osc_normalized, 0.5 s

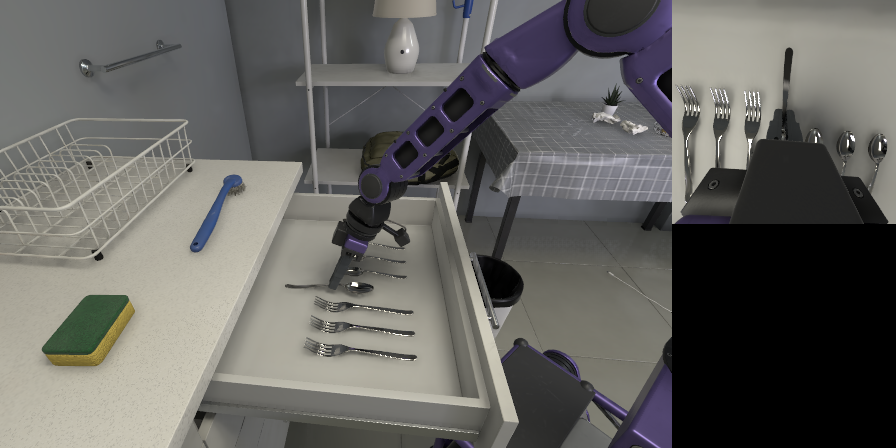R 562 225 25, 23 28 -93, 71 -71 -4, 5. Camera 133 540 534, 66 -50 -57, -62 -79 -3

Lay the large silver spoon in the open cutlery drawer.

[0.001, 0.000, -0.005, 0.000, 0.000, 0.000, 0.35]
